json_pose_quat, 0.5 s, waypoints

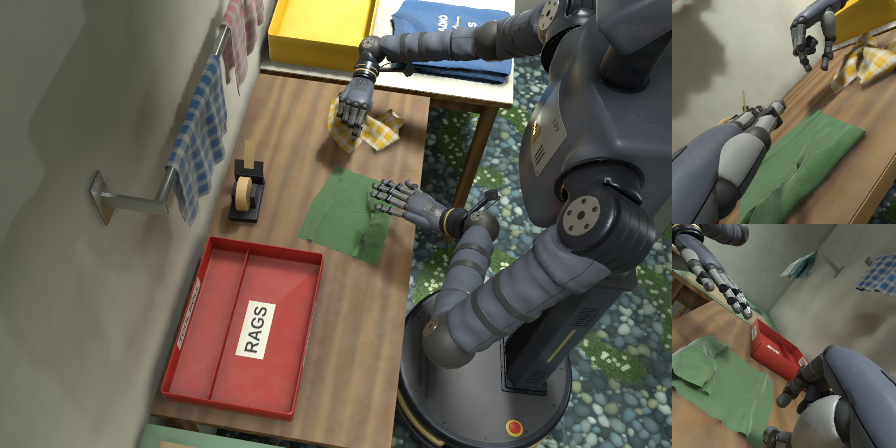R 448 -307 865, 10 58 -81, 15 80 59, 10, tips 15 28 124, 15 64 125, 6 44 74, -10 40 66, -22 39 60. L 307 -90 841, 34 -20 -92, -79 47 -40, 30, tips 56 -104 75, 26 -144 97, 4 -154 102, -17 -144 98, -39 -121 88. Base. Camera 427 765 2099, 3 -54 -84, -99 -10 3
{"right": {"position": [0.448, -0.307, 0.865], "rotation": [0.024, 0.084, 0.948, 0.307], "gripper": 0.010, "thumb": [0.015, 0.028, 0.124], "index": [0.015, 0.064, 0.125], "middle": [0.006, 0.044, 0.074], "ring": [-0.010, 0.040, 0.066], "little": [-0.022, 0.039, 0.060]}, "left": {"position": [0.307, -0.090, 0.841], "rotation": [0.100, -0.484, 0.851, -0.175], "gripper": 0.030, "thumb": [0.056, -0.104, 0.075], "index": [0.026, -0.144, 0.097], "middle": [0.004, -0.154, 0.102], "ring": [-0.017, -0.144, 0.098], "little": [-0.039, -0.121, 0.088]}, "base": [0.000, 0.000, 0.000]}

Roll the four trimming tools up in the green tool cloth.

{"right": {"thumb": [0.015, 0.029, 0.124], "index": [0.016, 0.064, 0.126], "middle": [0.006, 0.043, 0.074], "little": [-0.021, 0.039, 0.060]}, "left": {"position": [0.286, -0.098, 0.780], "rotation": [0.147, -0.492, 0.822, -0.248], "thumb": [0.056, -0.103, 0.075], "index": [0.027, -0.144, 0.097], "middle": [0.005, -0.154, 0.102], "little": [-0.039, -0.123, 0.086]}}
